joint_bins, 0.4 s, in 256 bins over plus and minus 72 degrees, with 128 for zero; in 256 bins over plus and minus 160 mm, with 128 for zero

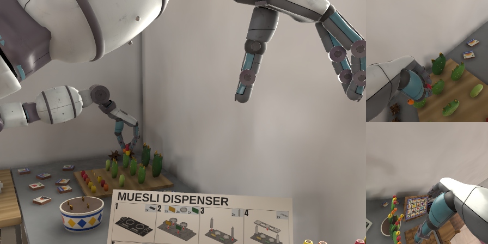R joints 71 69 -32 92 47 -91 42, 697 -651 560, 8 -6 -99, 80 -59 10, 119, tips 21 -14 152, 30 130 154, 6 130 155. L joints 34 45 -6 78 47 -66 -7, 735 588 158, -1 4 -100, -100 4 1, 9, tips 22 -43 153, 34 -74 154, 9 -70 155. Torso joints 558. Camera 363 -1115 629, 34 92 -21, 94 -35 1

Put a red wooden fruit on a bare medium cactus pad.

128 128 128 128 128 128 128 255 128 128 128 128 128 128 128 128 128 133 126 125 120 131 130 119 0 128 128 128 128 128 128 128 128 128 128
